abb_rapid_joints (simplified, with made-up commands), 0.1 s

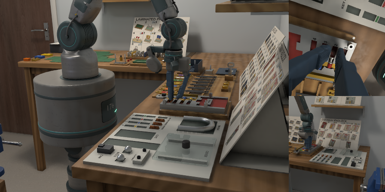R joints 8 26 126 0 29 -98, 448 -58 59, -2 0 -100, -100 -1 2, 15. Torso joints 210. Base. Camera 748 -1232 423, -32 90 -29, 95 32 -3
MoveAbsJ [7.9,26.5,125.9,-0.2,28.8,-98.1], v10, fine, tool0;
g_MoveTo 15.2;
Set_torso [209.6];
Set_base [0.0,0.0,0.0];

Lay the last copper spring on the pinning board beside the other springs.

MoveAbsJ [7.6,25.8,125.2,-0.2,31.3,-94.4], v30, fine, tool0;
g_MoveTo 35.3;
Set_base [0.1,0.0,0.0];
